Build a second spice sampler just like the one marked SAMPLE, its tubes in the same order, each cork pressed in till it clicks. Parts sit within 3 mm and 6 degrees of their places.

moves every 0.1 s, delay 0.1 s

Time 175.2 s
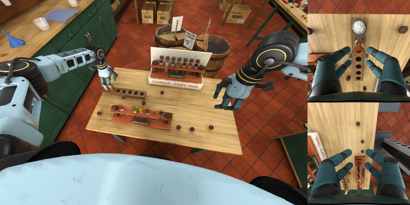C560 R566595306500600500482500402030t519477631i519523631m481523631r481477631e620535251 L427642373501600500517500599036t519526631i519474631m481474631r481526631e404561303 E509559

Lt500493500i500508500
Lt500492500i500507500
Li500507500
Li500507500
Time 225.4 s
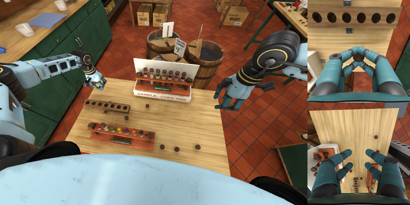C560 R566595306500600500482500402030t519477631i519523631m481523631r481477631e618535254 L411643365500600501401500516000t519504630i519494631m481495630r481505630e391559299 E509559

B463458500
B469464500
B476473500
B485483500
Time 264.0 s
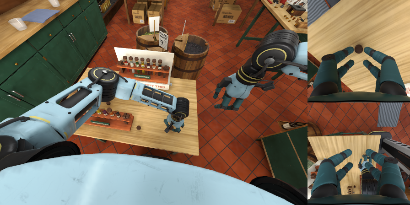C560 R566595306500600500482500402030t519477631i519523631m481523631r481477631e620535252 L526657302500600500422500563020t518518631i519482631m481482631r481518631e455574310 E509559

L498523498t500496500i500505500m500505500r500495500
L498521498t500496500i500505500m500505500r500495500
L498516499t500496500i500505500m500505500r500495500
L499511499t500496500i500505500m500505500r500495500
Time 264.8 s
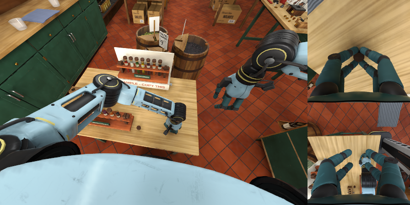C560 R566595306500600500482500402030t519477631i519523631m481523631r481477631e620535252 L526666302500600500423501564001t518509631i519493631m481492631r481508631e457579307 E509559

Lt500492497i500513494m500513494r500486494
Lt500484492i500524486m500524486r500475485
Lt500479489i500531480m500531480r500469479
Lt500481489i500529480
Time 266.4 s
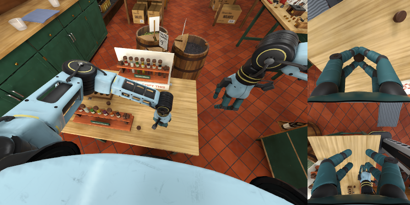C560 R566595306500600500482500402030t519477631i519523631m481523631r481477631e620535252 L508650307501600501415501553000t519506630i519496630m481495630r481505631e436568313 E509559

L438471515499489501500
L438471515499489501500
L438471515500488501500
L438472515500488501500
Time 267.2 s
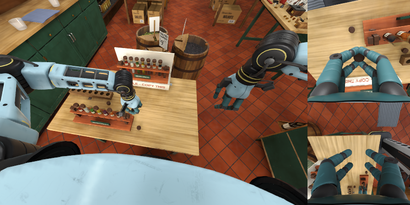C560 R566595306500600500482500402030t519477631i519523631m481523631r481477631e620535252 L469632317501600501405501530000t519506630i519496630m481495630r481505631e398555300 E509559

L446485513500490501500
L456496510500491501500
L471506506
L485509503
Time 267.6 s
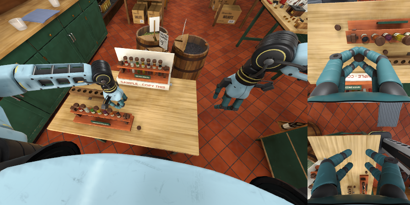C560 R566595306500600500482500402030t519477631i519523631m481523631r481477631e620535252 L452627322501600500402501520000t519506630i519496630m481495630r481505631e386552288 E509559

L494508501
hold
L500502499
hold
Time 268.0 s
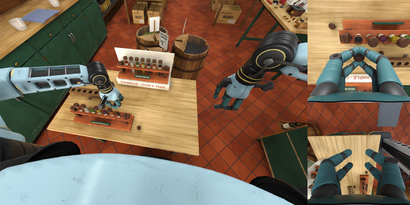C560 R566595306500600500482500402030t519477631i519523631m481523631r481477631e620535252 L448629323500600500401500517000t519506630i519496630m481495630r481505631e385553286 E509559

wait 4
L501500499
hold
hold
hold
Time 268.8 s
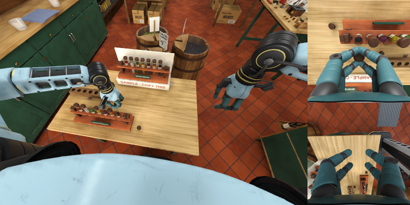C560 R566595306500600500482500402030t519477631i519523631m481523631r481477631e620535252 L448630323500600500401500517000t519506630i519496630m481495630r481505631e385553286 E509559

L499500492
L499501485
L498502480
L498503479
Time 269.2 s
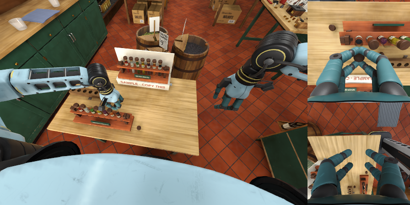C560 R566595306500600500482500402030t519477631i519523631m481523631r481477631e620535252 L448630321500600500401500517000t519506630i519496630m481495630r481505631e384553285 E509559

L498503484
L499503489
L500505495
L500507497
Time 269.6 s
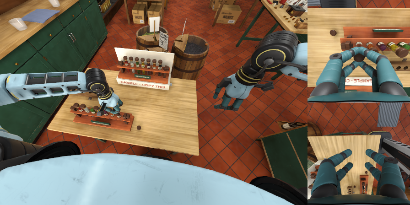C560 R566595306500600500482500402030t519477631i519523631m481523631r481477631e620535252 L448631316500600500401500517000t519506630i519496630m481495630r481505631e383554283 E509559

L500510499
L500512499
L500510499
hold
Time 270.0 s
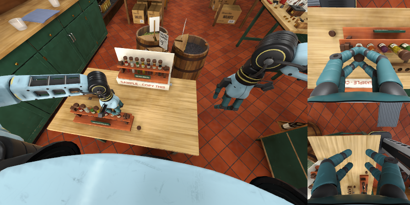C560 R566595306500600500482500402030t519477631i519523631m481523631r481477631e620535252 L448634316500600500401500517000t519506630i519496630m481495630r481505631e383554283 E509559

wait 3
Lt500484491i500526483m500526483r500473482
Lt500493496i500513492m500513492r500486491
Lt500504500i500496499m500497499r500502498
Lt500508501i500490501m500491501r500509500
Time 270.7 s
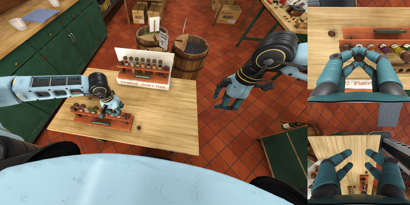C560 R566595306500600500482500402030t519477631i519523631m481523631r481477631e620535252 L448635316500600500401500517000t519506630i519496630m481495631r481505631e383555284 E509559

hold
Li500492501m500493501
Li500496500
Li500499500
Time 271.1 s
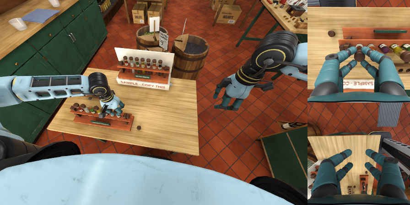C560 R566595306500600500482500402030t519477631i519523631m481523631r481477631e620535252 L448635316500600500401500517010t519513631i519487631m481487631r481513631e383555284 E509559

hold
hold
L500491499t500495500i500504500m500505500r500495500
L500484500i500505500
L501483508m500505500r500495500
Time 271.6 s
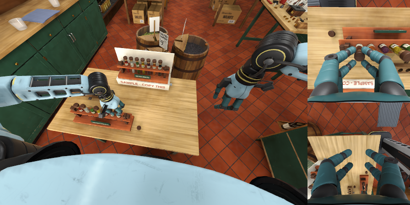C560 R566595306500600500482500402030t519477631i519523631m481523631r481477631e620535252 L448634316500600500401500517008t519512631i519487631m481487631r481513631e383555283 E509559

L502488515t500495500i500505500m500505500r500495500
L502496515t500495500i500505500m500505500r500495500
L501502509i500505500m500505500r500495500
L501506503t500498499i500503499m500504499r500496499
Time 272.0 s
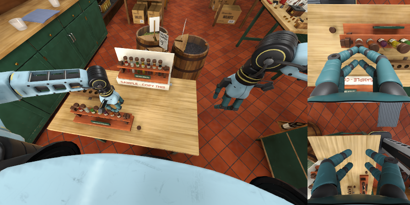C560 R566595306500600500482500402030t519477631i519523631m481523631r481477631e620535252 L448631320500600500401500517000t519506631i519492631m481493631r481507631e384554285 E509559

L500508500t500496498i500506497m500506497r500494497
L500508499i500506497m500506497r500494497
L500508499t500492497i500511495m500511495r500489495
Lt500486493i500521489m500522488r500479488
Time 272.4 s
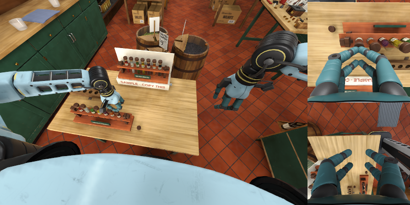C560 R566595306500600500482500402030t519477631i519523631m481523631r481477631e620535252 L448632321500600500401500517000t519505630i519493630m481494631r481506631e384554286 E509559

L499507499t500480488i500530480m500531479r500470479
hold
Li500529481m500529480r500470480
hold
hold
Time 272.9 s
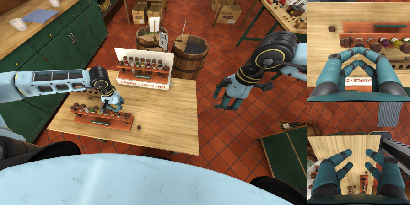C560 R566595306500600500483500402030t519477631i519523631m481523631r481477631e620535252 L448633321500600499401500517000t519504630i519494630m481495631r481505631e384555286 E509559

L499498499t500484491i500526484m500526483r500474483e500495501
L499490499501501500500t500497497i500510494m500510493r500490493e499493499
L503480497501511500500t500511501i500492500m500491499r500509499
L509472492501522500500t499516501i500485501m500484500r500516500
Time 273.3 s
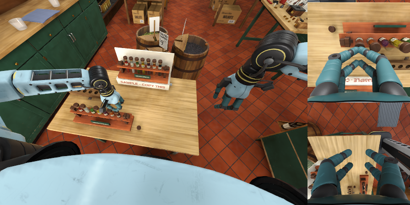C560 R566595306500600500482500402030t519477631i519523631m481523631r481477631e620535252 L448631321500600500402500518000t519506630i519494630m481495630r481506630e384553286 E509559

L521477484500532500500m500485501r500515501
L532488478500539500500
L539503474500542500500
L540514473500543500500
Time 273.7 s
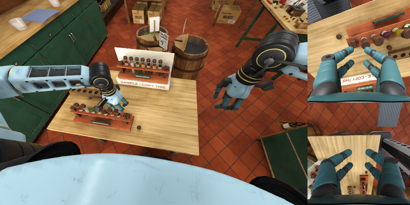C560 R566595306500600500482500402030t519477631i519523631m481523631r481477631e620535252 L455625316500600500413500550024t518520631i519480631m481480631r481520631e385551288 E509559

L539523474500544500500
L536528475500544499500e532509530
L532534477500544499500
L528539479500544499500
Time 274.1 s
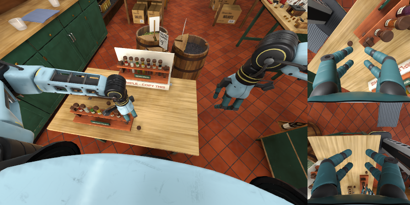C560 R566595306500600500482500402030t519477631i519523631m481523631r481477631e620535252 L467632308500600500447500585025t518521631i519479631m481479631r481521631e394554297 E509559

L522544484500544499500
L517546487500543499500
L510543492500538499500
L505537495500531500500
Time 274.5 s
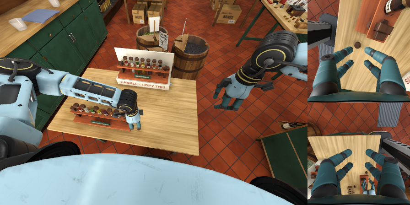C560 R566595306500600500482500402030t519477631i519523631m481523631r481477631e620535252 L475646303500600500492500600025t518521631i519479631m481479631r481521631e404559304 E509559

L502528497501521500500e513509506
L500520498
L500512499501505499500
hold
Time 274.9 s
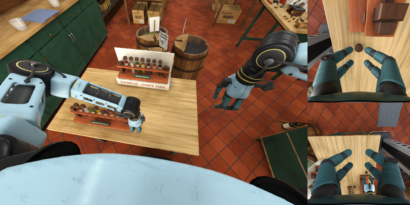C560 R566595306500600500482500402030t519477631i519523631m481523631r481477631e620535252 L476655302500600500515500599025t518521631i519479631m481479631r481521631e409563306 E509559

hold
L499501499
hold
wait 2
L499507499t500496500i500505500m500505500r500496500
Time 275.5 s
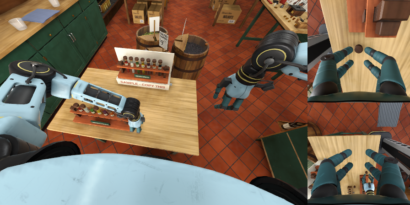C560 R566595306500600500482500402030t519477631i519523631m481523631r481477631e620535252 L476656302501600500516500599025t518521631i519479631m481479631r481521631e409564306 E509559

L499514499
L499521499499500501500t500496500r500496500
L499523500t500496500i500505500m500505500r500496500
L499521499t500496500i500505500m500505500r500496500
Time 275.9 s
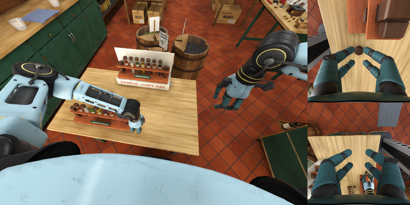C560 R566595306500600500482500402030t519477631i519523631m481523631r481477631e620535252 L476661302500600500516500599017t518517631i519484631m481484631r481517631e411567306 E509559

L499517499t500496500i500505500r500496500
L499512498t500496500i500505500m500505500r500496500
L499507499t500496500i500505500m500505500r500496500
Lt500496500i500505500r500496500
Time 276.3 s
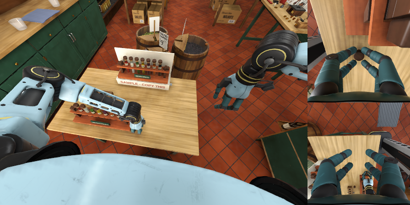C560 R566595306500600500482500402030t519477631i519523631m481523631r481477631e620535252 L475666302499600499516501599008t518512631i519489631m481488631r481514631e412569306 E509559

Lt500496500i500505500m500505500r500496500
Lt500496500i500505500m500505500r500496500
Lt500496500r500496500
Lt500497500i500501500m500502500r500499500
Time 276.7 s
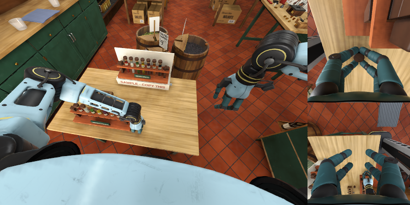C560 R566595306500600500482500402030t519477631i519523631m481523631r481477631e620535252 L475667302500600499516501599000t518508631i519493631m481493631r481510631e412570306 E509559

Lt500492496i500513494m500513494r500488495
Lt500484491i500525485m500524486r500477487
Lt500479487i500532478m500531479r500470480
Lr500471481
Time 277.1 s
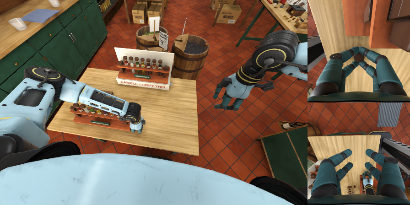C560 R566595306500600500482500402030t519477631i519523631m481523631r481477631e620535252 L475667302500600499516501599000t518506631i519495631m481495631r481507630e412570306 E509559

Lt500481489
hold
hold
L499494499
L499486499
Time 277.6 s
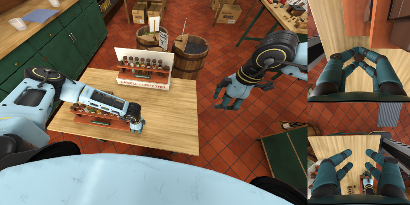C560 R566595306500600500482500402030t519477631i519523631m481523631r481477631e620535252 L475667302500600499516501599000t519505630i519495631m481496631r481506630e412570306 E509559

L498469500e491483500
L497454501500496500500e485474499
L494443502500484500500e479471495
L491439504500471500500e475473490
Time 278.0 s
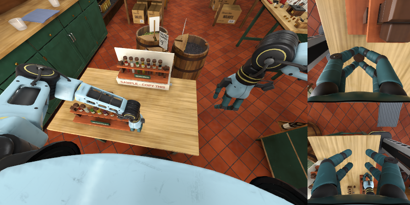C560 R566595306500600500482500402030t519477631i519523631m481523631r481477631e620535252 L475659302500600500515500599000t519505630i519495631m481496631r481506630e409565306 E509559

L485439507500460500500e469474484
L479440510500455500500e467475479
L471445514500453500500e465478473
L463452518499453501500e463480468
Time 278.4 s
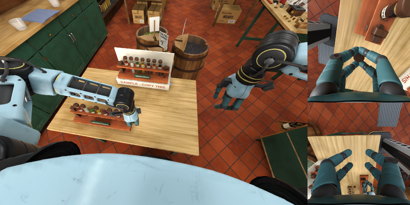C560 R566595306500600500482500402030t519477631i519523631m481523631r481477631e620535252 L470637305501600500473500596000t519505630i519495631m481496631r481506630e396555299 E509559

L455462522499453501500
L449472524499453501500
L445482526500453501500
L442488528500453501500
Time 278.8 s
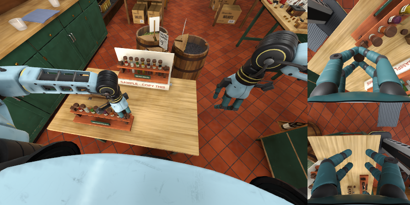C560 R566595306500600500482500402030t519477631i519523631m481523631r481477631e620535252 L458627311500600500434500575000t519505630i519495631m481496631r481506630e387552290 E509559

L441493529500453501500
L442497528500455501500
L448504525500467501500
L457512520500480500500
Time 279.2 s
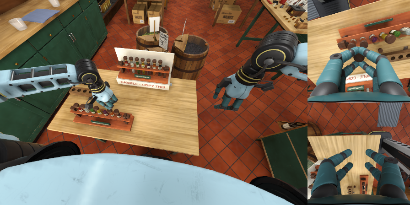C560 R566595306500600500482500402030t519477631i519523631m481523631r481477631e620535252 L440624321500600499406500533000t519505630i519495631m481496631r481506630e380551277 E509559

L471515513
L484515506
L494510502
L498506500
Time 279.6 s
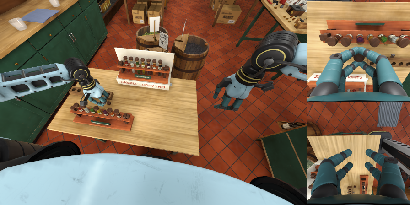C560 R566595306500600500482500402030t519477631i519523631m481523631r481477631e620535252 L429628326501600499401501516000t519505630i519495631m481496631r481506630e378552273 E509559

hold
hold
hold
L500500492501500501500
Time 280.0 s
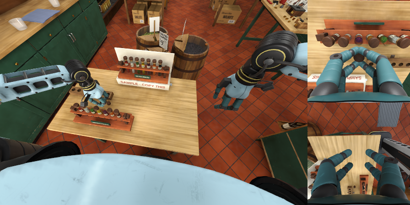C560 R566595306500600500482500402030t519477631i519523631m481523631r481477631e620535252 L429629326500600499401501516000t519505630i519495631m481496631r481506630e378553273 E509559

L499501485
L498503480
L498504480
L498504484
